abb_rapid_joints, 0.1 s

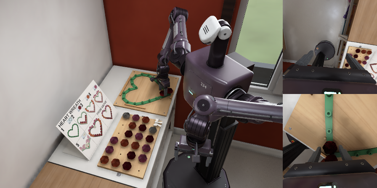R joints 50 132 -126 129 -20 -11 -108, 27 -450 51, 0 0 -100, -5 -100 0, 60. L joints 165 49 -141 125 -78 42 -165, 371 255 385, 0 0 -100, 72 -70 0, 110. Torso joints 803. Base. Camera 768 614 1213, -34 -65 -67, -87 50 -4
T_ROB_R: MoveAbsJ [49.7,132.4,-125.8,129.5,-20.1,-11.2,-107.9], vmax, fine, tool0;
T_ROB_R: g_MoveTo 59.6;
T_ROB_L: MoveAbsJ [165.0,49.4,-140.9,125.2,-78.4,41.7,-165.0], vmax, fine, tool0;
T_ROB_L: g_MoveTo 110.0;
Set_torso [802.9];
Set_base [0.0,0.0,0.0];

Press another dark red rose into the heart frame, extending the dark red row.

T_ROB_R: MoveAbsJ [44.4,134.7,-115.5,134.1,-24.8,-9.7,-102.2], vmax, fine, tool0;
T_ROB_L: MoveAbsJ [164.7,49.3,-140.9,125.1,-78.2,41.5,-164.9], vmax, fine, tool0;
Set_base [-0.1,-0.1,0.0];
